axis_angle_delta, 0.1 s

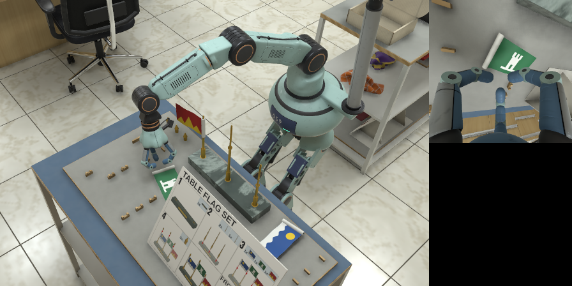R 652 -32 923, 6 25 -97, 26 93 26, 28, tips 0 -22 133, 19 11 133, -19 11 132. Base. Camera 1191 853 2137, -45 -51 -73, -76 65 2

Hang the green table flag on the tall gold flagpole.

position: -0.1 -0.1 -0.2; gripper: 2.9; thumb: 0.0 0.0 0.0; index: 0.0 0.0 0.0; middle: 0.0 0.0 0.0
base: 0.0 0.0 0.0
